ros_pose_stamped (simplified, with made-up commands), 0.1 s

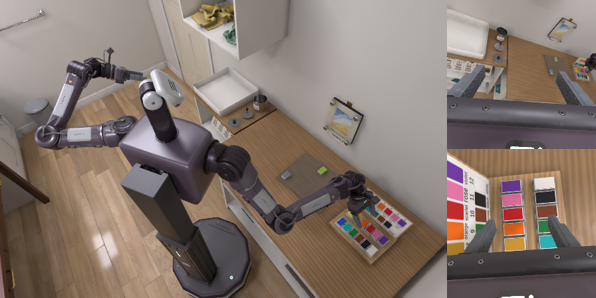R 264 -736 105, -29 -49 -82, -86 52 -1, 80. L 371 367 543, 57 -66 -48, -56 -75 36, 110. Base. Camera -377 -484 1260, 53 34 -78, 41 -90 -11
right_pose: {position: {x: 0.2643, y: -0.7361, z: 0.1047}, orientation: {x: 0.468, y: -0.832, z: 0.149, w: 0.258}}
right_gripper: {position: 0.0800}
left_pose: {position: {x: 0.3710, y: 0.3666, z: 0.5428}, orientation: {x: 0.841, y: -0.186, z: 0.408, w: 0.304}}
left_gripper: {position: 0.1100}
base: {forward: 0.0000, left: 0.0000, turn_left: 0.000}

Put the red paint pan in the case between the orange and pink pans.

right_pose: {position: {x: 0.2655, y: -0.7029, z: 0.1428}, orientation: {x: 0.470, y: -0.831, z: 0.145, w: 0.259}}
left_pose: {position: {x: 0.3711, y: 0.3667, z: 0.5427}, orientation: {x: 0.840, y: -0.186, z: 0.408, w: 0.304}}
base: {forward: 0.0000, left: 0.0001, turn_left: 0.000}
